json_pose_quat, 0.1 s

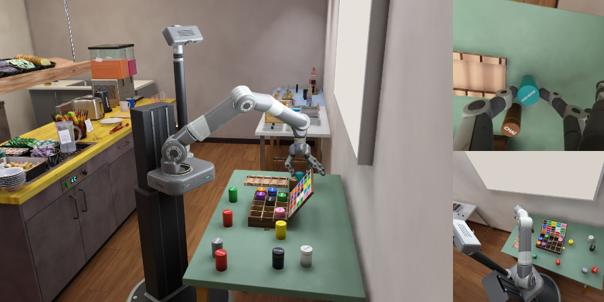R 388 569 67, 1 1 -100, 82 58 2, 39, tips 0 -33 176, 30 125 157, 0 30 179, -30 121 160. Base. Camera 1391 -1097 864, -64 70 -33, 74 67 -3
{"arm": {"position": [0.388, 0.569, 0.067], "rotation": [0.004, 0.461, 0.887, 0.008], "gripper": 0.039, "thumb": [0.000, -0.033, 0.176], "index": [0.030, 0.125, 0.157], "middle": [0.000, 0.030, 0.179], "ring": [-0.030, 0.121, 0.160]}, "base": [0.000, 0.000, 0.000]}

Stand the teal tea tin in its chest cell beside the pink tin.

{"arm": {"position": [0.389, 0.564, 0.082], "rotation": [0.004, 0.470, 0.882, 0.008], "gripper": 0.024, "thumb": [0.000, -0.027, 0.175], "index": [0.030, 0.120, 0.161], "middle": [0.000, 0.020, 0.176], "ring": [-0.030, 0.121, 0.159]}}
